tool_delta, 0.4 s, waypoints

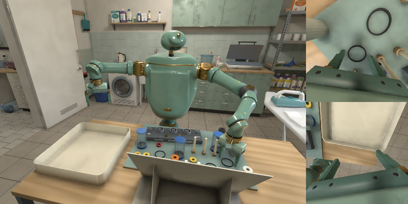R -324 388 874, -1 100 -1, -98 -1 -21, 110. L 380 585 619, 0 100 0, -62 0 79, 70. Base. Camera 1479, 0 40 92, 100 0 0

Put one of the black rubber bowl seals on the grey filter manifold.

R500500500 L500501510500500500500 B500500500
